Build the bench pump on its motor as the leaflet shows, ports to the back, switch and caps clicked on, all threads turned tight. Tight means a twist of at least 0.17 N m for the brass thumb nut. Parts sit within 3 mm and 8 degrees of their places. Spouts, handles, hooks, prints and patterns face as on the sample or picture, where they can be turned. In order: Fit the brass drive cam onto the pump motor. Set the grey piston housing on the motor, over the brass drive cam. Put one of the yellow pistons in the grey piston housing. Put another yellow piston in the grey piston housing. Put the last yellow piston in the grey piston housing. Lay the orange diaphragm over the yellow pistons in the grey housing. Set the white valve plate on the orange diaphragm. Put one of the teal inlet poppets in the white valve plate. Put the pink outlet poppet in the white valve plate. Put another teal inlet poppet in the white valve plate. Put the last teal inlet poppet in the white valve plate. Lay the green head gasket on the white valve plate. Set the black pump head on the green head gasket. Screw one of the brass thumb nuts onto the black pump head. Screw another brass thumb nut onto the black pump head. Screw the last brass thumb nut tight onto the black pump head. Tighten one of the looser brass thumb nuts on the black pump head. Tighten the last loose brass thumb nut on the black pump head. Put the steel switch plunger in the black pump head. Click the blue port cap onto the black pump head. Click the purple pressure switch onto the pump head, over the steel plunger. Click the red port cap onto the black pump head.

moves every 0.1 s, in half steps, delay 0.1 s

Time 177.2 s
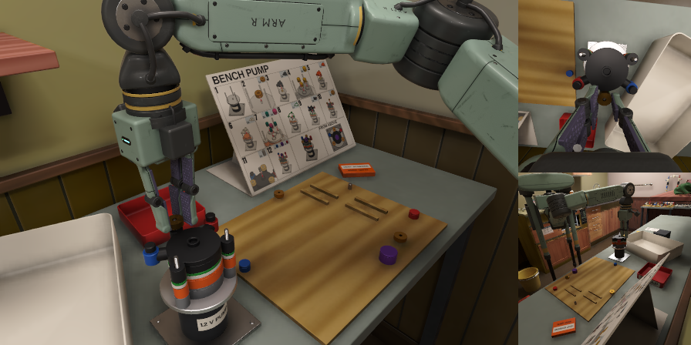C528 R468569348500600500418500443021e555518366

R500502500500626500500e499506503
R499502498500628500500
R497502499500626500500e500500500
R499502498500622500500e500500500
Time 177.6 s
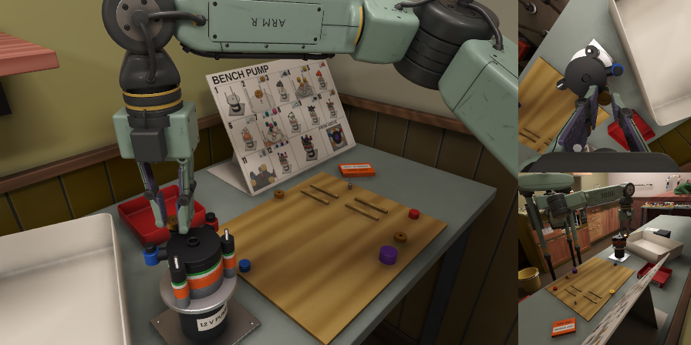C528 R468569348500600500404500528021e555517366

R500502500500602500500
R500502500500574500500
R499502498500540500500
hold
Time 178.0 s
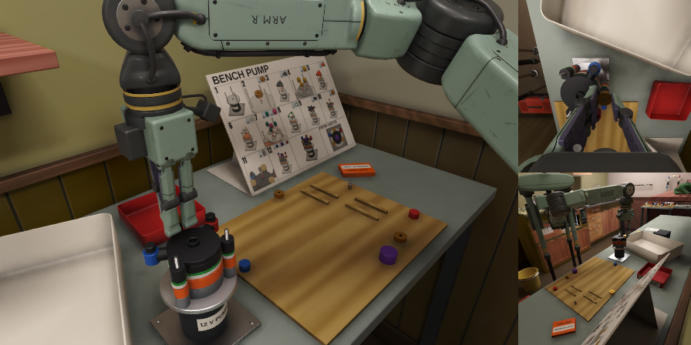C528 R468569348500600500439500579021e556516365

hold
hold
R500502500500474500510e498514505
R500502500500446500507
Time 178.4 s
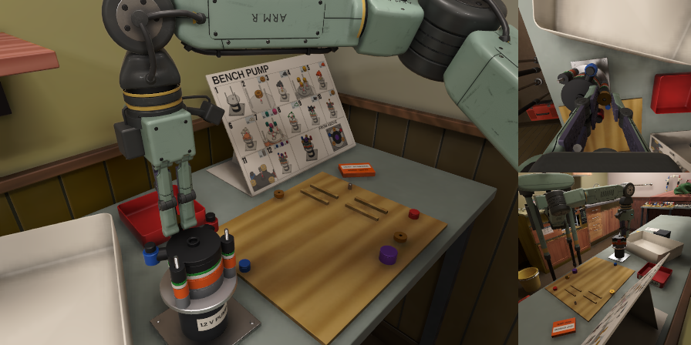C528 R468569348500600500438500579022e556516366

R500502500500412500500
R500498500500390500500
R500498500500380500500
R500500500500378500500
